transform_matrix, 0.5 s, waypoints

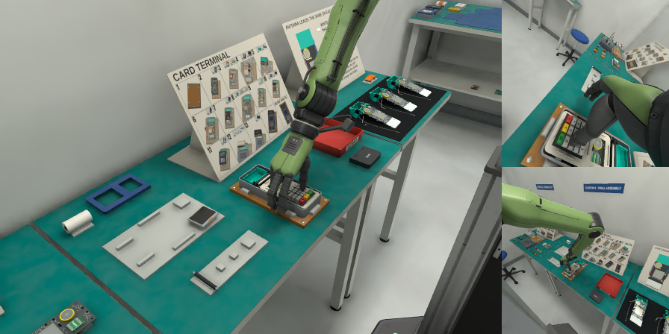R 205 -452 880, -1 0 -100, 100 1 -1, 87, tips 16 -2 125, 24 99 125, 6 99 125, -10 40 66. Base. Camera 804 -78 1443, -63 -52 -57, -64 77 0
matrix: -0.013 1.000 -0.006 0.205 1.000 0.013 0.001 -0.452 0.001 -0.006 -1.000 0.880; gripper: 0.087; thumb: 0.016 -0.002 0.125; index: 0.024 0.099 0.125; middle: 0.006 0.099 0.125; ring: -0.010 0.040 0.066
base: 0.000 0.000 0.000

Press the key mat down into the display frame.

matrix: -0.013 1.000 0.004 0.205 1.000 0.013 0.005 -0.452 0.005 0.005 -1.000 0.882; gripper: 0.090; thumb: 0.016 -0.005 0.124; index: 0.024 0.100 0.125; middle: 0.006 0.100 0.125; ring: -0.010 0.040 0.065
